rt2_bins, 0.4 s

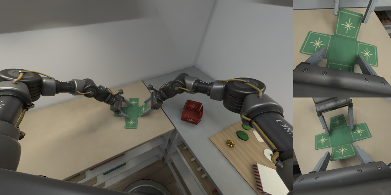R 575 82 856, -8 66 -75, 99 12 0, 78. L 562 198 817, 8 -67 -74, -99 -12 0, 99. Base. Camera 129 11 1422, 68 10 -73, 14 -99 0

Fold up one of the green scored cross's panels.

0 128 125 127 129 127 128 33 128 128 128 128 128 128 25 128 128 128
